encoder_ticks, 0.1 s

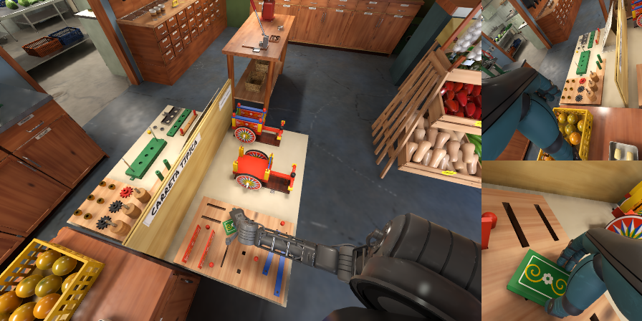R joints -14 13 -20 93 -26 -54 64, 406 -233 898, 0 1 -100, 88 -47 0, 55, tips 16 13 125, 24 83 126, 6 83 125, -10 41 59. L joints 36 78 6 113 98 -96 2, 420 401 1542, 0 0 -100, -88 47 0, 96, tips 15 12 123, 21 -106 124, 4 -106 125, -13 -107 122. Torso joints 731. Base. Head -48 55. Camera 209 -53 1806, 39 -43 -81, -74 -67 0
1891,2202,1821,3109,1756,1434,2774,55,16,13,125,24,83,126,6,83,125,-10,41,59,2462,2937,2119,3339,3165,953,2067,96,15,12,123,21,-106,124,4,-106,125,-13,-107,122,731,0,0,2048,1507,2669

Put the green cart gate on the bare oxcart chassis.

1875,2199,1838,3113,1736,1412,2817,52,15,15,125,24,82,126,6,80,125,-10,41,60,2461,2937,2120,3339,3165,953,2067,96,15,12,123,21,-106,124,4,-106,125,-13,-107,122,731,0,0,2048,1507,2669
